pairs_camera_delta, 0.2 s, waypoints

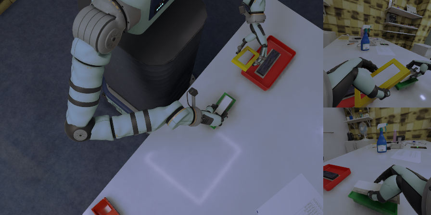R 202 9 1231, 45 -36 82, 78 60 -16, 13, tips 13 21 104, 13 55 105, 6 38 53. L 289 -171 1221, -51 76 40, -77 -61 18, 53, tips 13 -7 104, 17 -73 105, 4 -73 105. Base. Camera 1243, 1 -29 -96

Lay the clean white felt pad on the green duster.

R: position x=+1 y=-2 z=+4 rotation rx=-0.1 ry=+0.1 rz=-0.1 grip=-13 thumb thumb_x=+0 thumb_y=+5 thumb_z=-1 index index_x=+0 index_y=-5 index_z=-1 middle middle_x=+0 middle_y=+0 middle_z=+1 | L: position x=+0 y=+0 z=+0 grip=-15 thumb thumb_x=+0 thumb_y=-13 thumb_z=-1 index index_x=-1 index_y=+8 index_z=+0 middle middle_x=-1 middle_y=+6 middle_z=-1 | base forward=+0 left=+0 turn_left=+0.0
